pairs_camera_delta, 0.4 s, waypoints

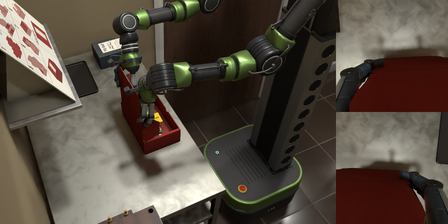R -164 -94 1402, -24 76 60, -56 -61 56, 31, tips 0 -17 142, 12 22 145, -12 40 147. L -96 8 1309, -26 72 64, -31 -69 65, 38, tips 0 21 144, 12 -24 145, -12 -44 147. Base. Camera 2013, 0 -68 -74

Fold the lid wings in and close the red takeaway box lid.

R: position x=+5 y=+6 z=-7 rotation rx=-0.3 ry=-0.1 rz=+0.0 grip=-31 thumb thumb_x=+0 thumb_y=+13 thumb_z=-5 index index_x=+0 index_y=-15 index_z=-4 middle middle_x=+0 middle_y=-30 middle_z=-6 | L: position x=-4 y=-8 z=+5 rotation rx=+0.3 ry=-0.3 rz=+0.3 grip=-38 thumb thumb_x=+0 thumb_y=-17 thumb_z=-6 index index_x=+0 index_y=+16 index_z=-5 middle middle_x=+0 middle_y=+31 middle_z=-6 | base forward=+0 left=+0 turn_left=+0.0
